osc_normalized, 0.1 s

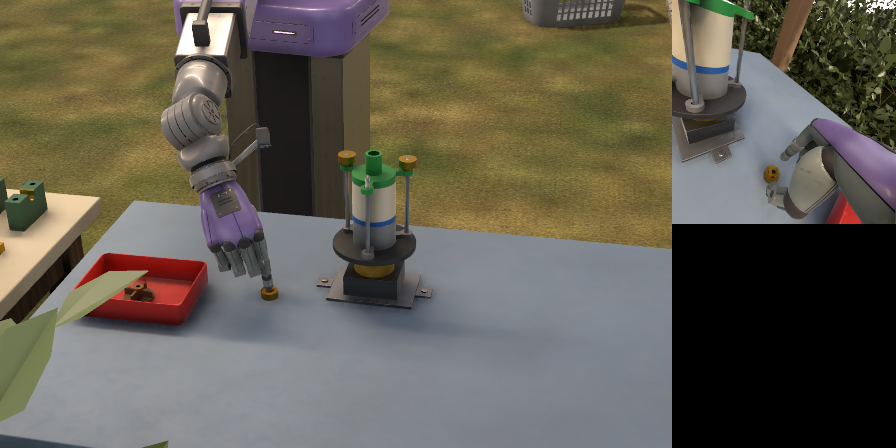R 625 263 838, -15 21 -97, 81 58 0, 19, tips 15 21 122, 15 73 123, 6 37 87, -9 32 79, -19 32 70. Base. Camera 1735 777 1561, -83 -30 -47, -33 94 -2

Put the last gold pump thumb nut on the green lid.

[0.003, 0.006, 0.000, -0.002, 0.001, 0.014, 0.59, 0.000, 0.000, 0.000, 0.000, 0.000, 0.000, 0.000, 0.000, 0.000, 0.000, 0.000, 0.000, 0.000, 0.000, 0.000, 0.000, 0.000, 0.000]
